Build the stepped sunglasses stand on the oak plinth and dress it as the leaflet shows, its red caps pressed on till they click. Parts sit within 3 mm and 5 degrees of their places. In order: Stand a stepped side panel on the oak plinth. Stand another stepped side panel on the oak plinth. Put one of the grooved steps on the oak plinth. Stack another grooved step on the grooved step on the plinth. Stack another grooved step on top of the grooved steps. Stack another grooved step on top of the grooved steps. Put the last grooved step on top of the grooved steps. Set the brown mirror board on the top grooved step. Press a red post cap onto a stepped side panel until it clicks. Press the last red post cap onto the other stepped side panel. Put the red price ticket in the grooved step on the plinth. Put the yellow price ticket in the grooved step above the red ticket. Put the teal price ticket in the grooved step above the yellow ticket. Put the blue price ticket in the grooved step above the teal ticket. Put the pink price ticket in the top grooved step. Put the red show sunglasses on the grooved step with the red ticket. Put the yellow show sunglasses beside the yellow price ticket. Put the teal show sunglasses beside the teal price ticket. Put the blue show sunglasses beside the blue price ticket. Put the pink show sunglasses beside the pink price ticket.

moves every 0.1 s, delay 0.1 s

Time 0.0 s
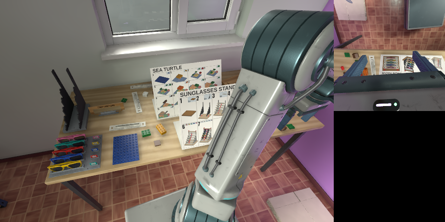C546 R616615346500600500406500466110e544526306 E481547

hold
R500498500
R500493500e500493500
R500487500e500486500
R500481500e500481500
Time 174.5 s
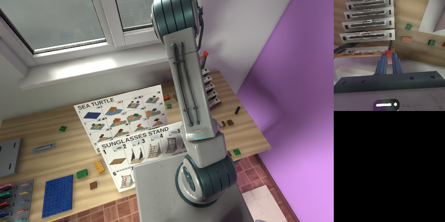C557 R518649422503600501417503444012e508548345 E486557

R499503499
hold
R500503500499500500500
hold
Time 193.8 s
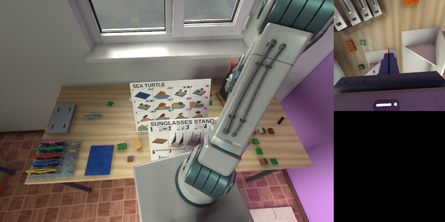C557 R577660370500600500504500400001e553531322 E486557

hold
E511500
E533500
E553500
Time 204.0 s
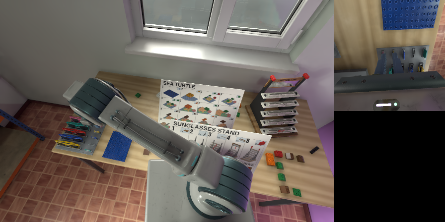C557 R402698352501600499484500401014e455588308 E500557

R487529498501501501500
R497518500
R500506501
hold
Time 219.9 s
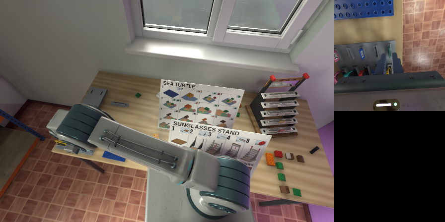C557 R392709324500600499483499401014e450590297 E500557

R500512500
R500507500
hold
hold
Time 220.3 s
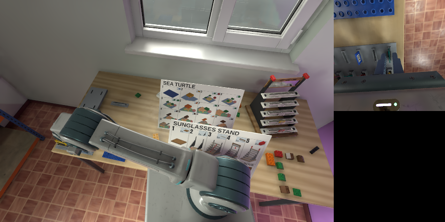C557 R392713324500600499483499401014e449593297 E500557

R500499500500500500486
hold
hold
hold
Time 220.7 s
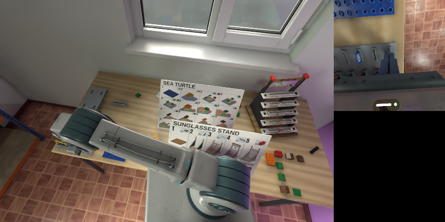C557 R392713324500600499483499401001e449593297 E500557

hold
hold
R501494500
R501488500
R502485500
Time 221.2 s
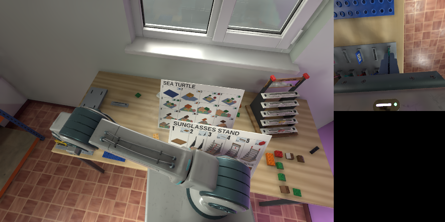C557 R392710324500600500483499401001e450591297 E500557

R504486501
R509488503
R515489504
R518489505
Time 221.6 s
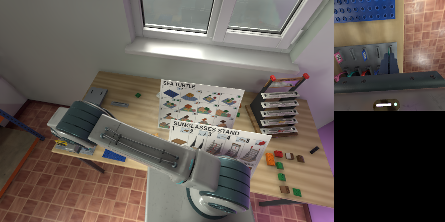C557 R396706325500600500483500401001e452584298 E500557

R519489505
R525486507
R532482509
R540477511e518465505
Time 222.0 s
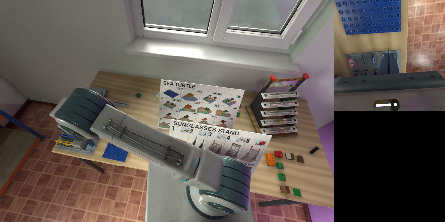C557 R406699328500600500483500401001e457573300 E500557

R545475512
R548475513500499500500
R549476513
R550477512500498500500
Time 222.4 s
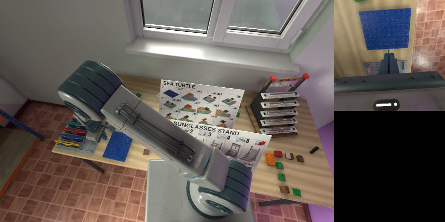C557 R426689333499600500484500401001e468558304 E500557

R550477512
R550478512500498500500
R550479512500498501500
R551480511
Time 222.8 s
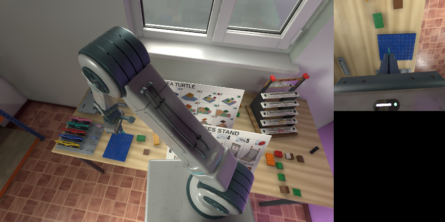C557 R448679339498600500487500401001e483545309 E500557

R551481511500499500500
R552483510500498500500
R552485511500498501500
R553486510500498501500
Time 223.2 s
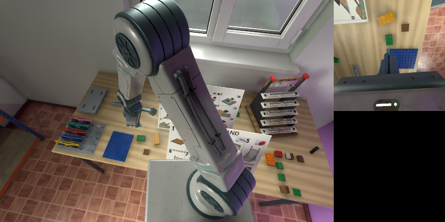C557 R470672344496600500489500401001e499535312 E500557

R553488510
R554489509500498500500
R554491508500498500500e535489500
R555493508500498501500e534491500
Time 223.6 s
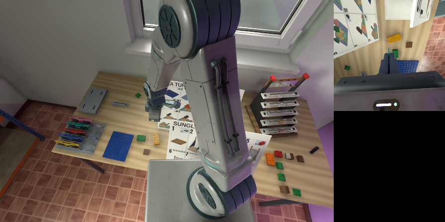C557 R493667348495600501492500400001e516530313 E500557

R555494508
R555495508500499501500
R555497507500498500500
R555498507500498500500
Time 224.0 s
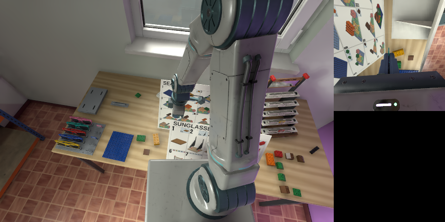C557 R517665351494600501495500400001e531527314 E500557

R555499506500498501500
R555500506
R556502507500499500500
R555503507500498500500
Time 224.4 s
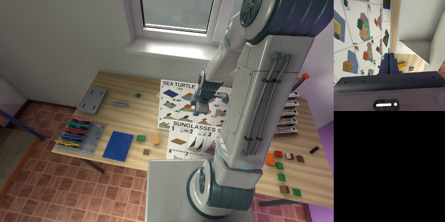C557 R541665354493600500497500400001e546528315 E500557

R555503507500498501500
R555504505500498501500
R555504506
R555505506500499500500
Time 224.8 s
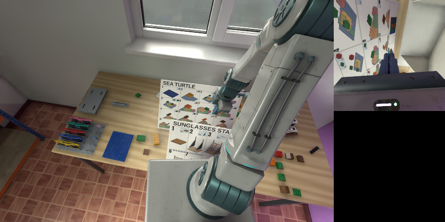C557 R568667358491600500500500400001e561531315 E500557

R555505507500498500500e529512503
R555506507500498501500e529513503
R555506506500498501500e530515503
R555506506
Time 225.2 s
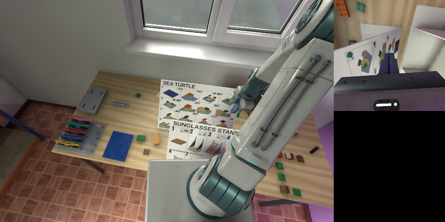C557 R589669360490599500503500400001e574537317 E500557

R555506507500499500500
R554507507500498500500
R553507507500498501500
R546506506
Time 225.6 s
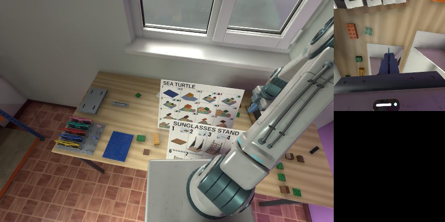C557 R612672364488599499506500400001e588545317 E500557

R537505504501499500500
R527503503
R522503503500499500500
R521503503
